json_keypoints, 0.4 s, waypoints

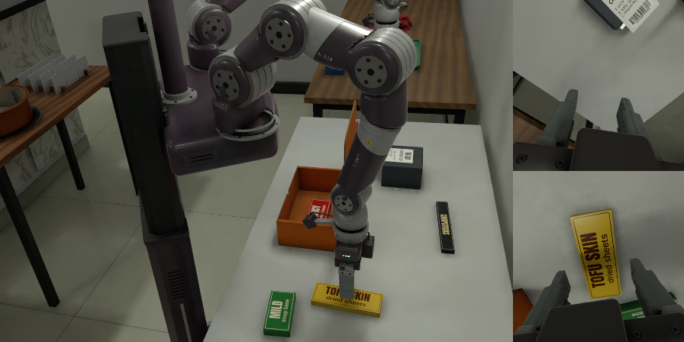R 217 -359 873, 1 0 -100, -53 -85 -1, 78. L 563 211 1072, 0 0 -100, -100 0 0, 51. Base. Camera -111 -1099 1666, 17 83 -53, 97 -25 -8
{"right": {"points": [216.0, -359.4, 993.2, 243.2, -317.8, 873.5, 191.1, -400.6, 872.8]}, "left": {"points": [562.7, 210.5, 1192.4, 527.6, 210.7, 1072.3, 598.8, 210.8, 1072.6]}, "base": [0.0, 0.0, 0.000]}

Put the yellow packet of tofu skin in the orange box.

{"right": {"points": [209.9, -359.2, 982.3, 236.9, -318.6, 862.2, 184.5, -401.2, 862.3]}, "left": {"points": [562.9, 210.8, 1192.0, 527.7, 211.0, 1071.8, 599.0, 211.1, 1072.1]}, "base": [0.3, 0.0, 0.000]}
